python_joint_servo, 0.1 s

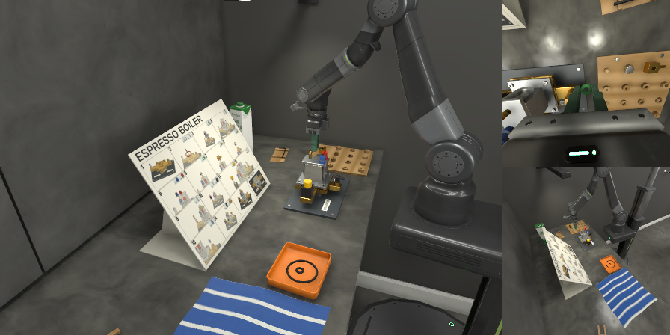R joints 10 37 92 0 50 -18, 511 -145 117, 0 0 -100, 14 -99 0, 22. Torso joints 480. Base. Camera 83 992 664, 47 -75 -46, -86 -51 -4
arm.servo_j([0.172, 0.651, 1.609, -0.003, 0.878, -0.311])
arm.gripper.move(0.022)
torso.move(0.480)
base.move(0.000, 0.000, 0.000)

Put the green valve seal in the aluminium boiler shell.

arm.servo_j([0.088, 0.552, 1.640, 0.002, 0.951, -0.230])
arm.gripper.move(0.016)
